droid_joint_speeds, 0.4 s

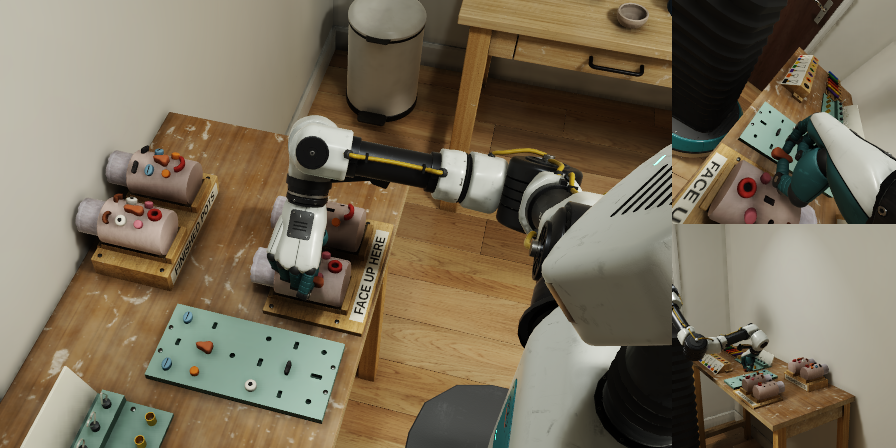R joints 2 51 100 90 -93 -79, 343 -365 104, -2 2 -100, -1 100 2, 1, tips 18 35 106, 18 58 108, 7 45 65, -10 41 58, -21 41 52. Torso joints 446. Base. Camera 140 286 1107, 15 -60 -78, -97 -25 1

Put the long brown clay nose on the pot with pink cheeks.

[0.20, 0.01, -0.47, 0.04, -0.10, -0.32, 1.00, 0.000, 0.000, 0.000, 0.000, 0.000, 0.000, 0.000, 0.000, 0.000, 0.000, 0.000, 0.000, 0.000, 0.000, 0.000, 0.000, 0.000, 0.000, 0.000]
